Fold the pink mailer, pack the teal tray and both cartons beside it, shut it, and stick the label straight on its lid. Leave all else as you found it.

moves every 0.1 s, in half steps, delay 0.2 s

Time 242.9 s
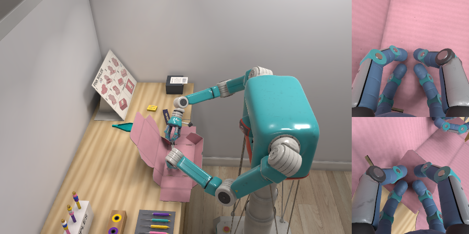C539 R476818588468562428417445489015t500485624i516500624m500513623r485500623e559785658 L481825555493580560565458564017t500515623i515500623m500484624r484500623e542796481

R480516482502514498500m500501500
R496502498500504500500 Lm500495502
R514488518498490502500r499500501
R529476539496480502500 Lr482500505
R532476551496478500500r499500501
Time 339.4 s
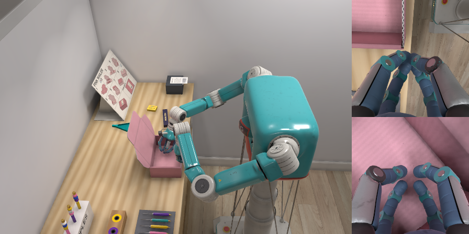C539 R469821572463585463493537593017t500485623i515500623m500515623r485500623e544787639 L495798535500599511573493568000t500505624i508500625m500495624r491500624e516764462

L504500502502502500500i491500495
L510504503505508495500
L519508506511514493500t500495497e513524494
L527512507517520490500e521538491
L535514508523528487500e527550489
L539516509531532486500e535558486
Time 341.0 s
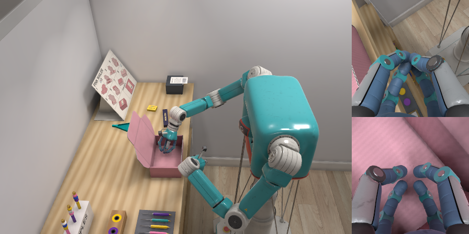C539 R469821572463585463493537593017t500485623i515500623m500515623r485500623e544787639 L516805534529560575594468490000t500505623i508500625m500494623r491500623e551801452

L515506456534494528500e588526492
L513508456527492527500e582520494
L511506458521492526500e570512496
L510504465513492521500e556508497
L509504473510492517500
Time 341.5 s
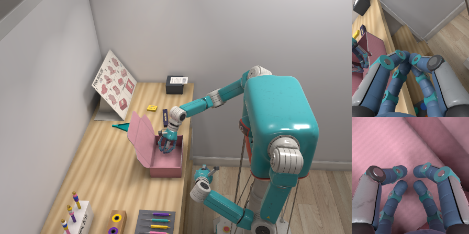C539 R469821572463585463493537593017t500485623i515500623m500515623r485500623e544787639 L519806522513536592599498487000t500505623i508500625m500494623r491500623e577810449

L508504481505494511500
L505500489503498506500m500505497
Li493500496
Lr505500497
hold
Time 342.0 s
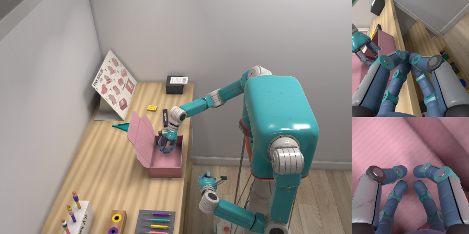C539 R470821572462585463493537593017t500485623i515500623m500515623r485500623e544787639 L521807516503529596599513493000t500505623i508500625m500494623r491500623e587811448

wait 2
L504498498502498504500
L509496491505492511500
L518492484508486519500e558504511
L523490475509482527500e579502517
L526490467508476533500e591494519
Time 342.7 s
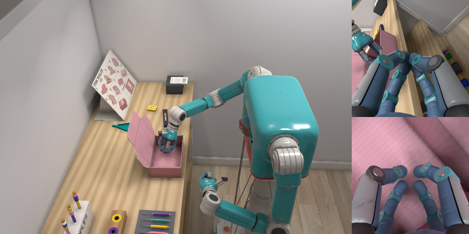C539 R469821572463585463493537593017t500485623i515500623m500515623r485500623e544787639 L522807515499527596598517496000t500505623i509500625m500494623r491500623e590811449

L529488458502472538500e601488520
L531486454498470538500e602482524
L529486452494470535500t500496497
L525486457489474529500
L520488465491480523500
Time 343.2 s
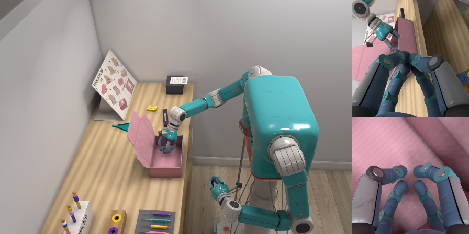C539 R470821572463585463493537593017t500485623i515500623m500515623r485500623e544787639 L528805505469519593586547519000t500505623i509500625m500494623r491500623e615809454

L515492476494486515500
L509496487495494507500t500496498r505500498
L502496496498498502500
L500498500
hold
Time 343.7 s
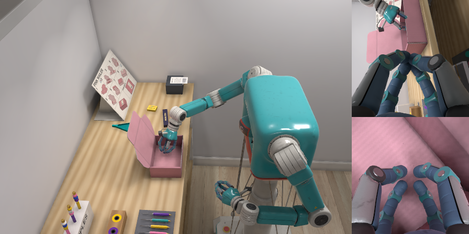C539 R470821572462585463493537593017t500485623i515500623m500515623r485500623e544787639 L533803496450519585572564528000t500506623i508500625m500494623r491500623e630804458

hold
R500466500t500492500i508500500m500508500r492500500
R502432502t500484500i517500500m500516500r484500500
R510416513504498498500t500477500i524500500m500524500r476500500
R521416526509496493500t500480500i521500500m500521500r479500500
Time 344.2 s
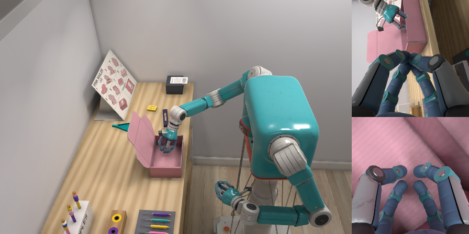C539 R469818572462585463493537593019t500483623i516500623m500516623r484500623e543786639 L533803496450519585572564529000t500506623i508500625m500494623r491500623e630804458

R538434546513494490500
R552460566513494488500 Li494500496
R561482577511496489500e534482564
R564492579507496493500
R563498577505498495500
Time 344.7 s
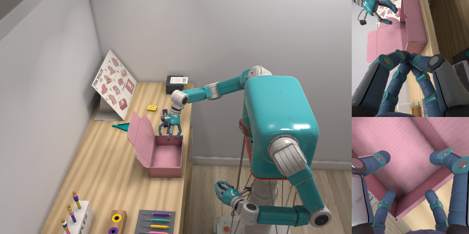C539 R477800582469590469491530595069t500458624i541500623m500541623r459500623e542779647 L533803496450518585572563529000t500506623i509500624m500494623r491500623e630804458

R563500577505498495500
R561498577505496495500
R561498577505496493500
R561498577505498493500 Lr506500497
R562498579507498495500
